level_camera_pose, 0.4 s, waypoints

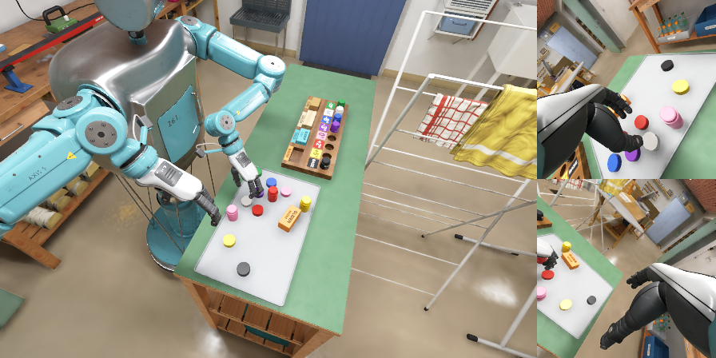R -143 489 307, 0 100 0, 95 0 -32, 96, tips 15 -12 123, 21 106 124, 4 106 125. L -42 691 513, 0 100 1, -78 0 63, 45, tips 15 -17 124, 24 -77 125, 6 -77 125. Base. Camera 797, 3 78 63, 100 -4 0
R464622327500600500595500468096t500500500i500500500m500500500 L490673378500600501422500563045t500500500i500500500m500500500 B500500500

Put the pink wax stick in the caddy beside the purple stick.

L479677367500600500424500565045i500501500
